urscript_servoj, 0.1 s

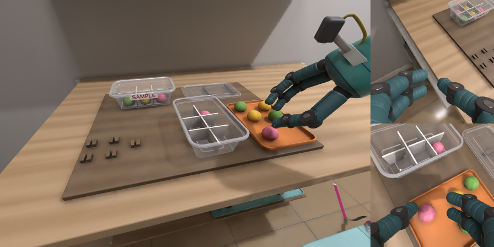R joints 9 67 -5 133 66 -63 70, 390 -254 80, 43 41 -80, 85 -49 21, 37, tips 0 -28 146, 12 26 147, -12 27 147. L joints 52 109 -54 132 -96 27 -76, 433 302 171, 54 -37 -75, -57 -82 -1, 12, tips 0 15 146, 12 -14 147, -12 -14 147. Torso joints 467. Base. Head -14 36. Camera 192 -22 232, 78 -20 -59, -25 -97 0
servoj([0.1616, 1.1638, -0.0882, 2.3199, 1.1606, -1.1055, 1.2241]) # right
rq_move(180) # right
set_thumb([0.000, -0.028, 0.146]) # right
set_index([0.012, 0.026, 0.147]) # right
set_middle([-0.012, 0.027, 0.147]) # right
servoj([0.9117, 1.9028, -0.9457, 2.3035, -1.6750, 0.4691, -1.3260]) # left
rq_move(230) # left
set_thumb([0.000, 0.015, 0.146]) # left
set_index([0.012, -0.014, 0.147]) # left
set_middle([-0.012, -0.014, 0.147]) # left
set_torso([0.467])
set_base([0.000, 0.000, 0.0000])
set_head([-0.2492, 0.6298])

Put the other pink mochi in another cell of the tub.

servoj([0.1497, 1.1510, -0.1036, 2.3075, 1.1412, -1.0908, 1.2091]) # right
rq_move(179) # right
servoj([0.9122, 1.9031, -0.9452, 2.3042, -1.6760, 0.4699, -1.3247]) # left
set_middle([-0.012, -0.013, 0.147]) # left
set_head([-0.2497, 0.6272])
